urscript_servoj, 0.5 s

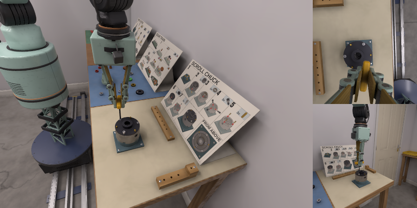R joints 110 36 107 0 37 -136, -227 -691 1056, 0 0 -100, -43 90 0, 14. Torso joints 220. Base. Camera -640 -920 1419, 77 15 -62, 27 -96 9
servoj([1.9268, 0.6351, 1.8685, -0.0015, 0.6386, -2.3661])
rq_move(234)
set_torso([0.220])
set_base([0.000, 0.000, 0.0000])

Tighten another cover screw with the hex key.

servoj([1.9269, 0.6405, 1.8720, -0.0018, 0.6278, -1.7480])
rq_move(239)
set_base([0.000, 0.000, 0.0002])
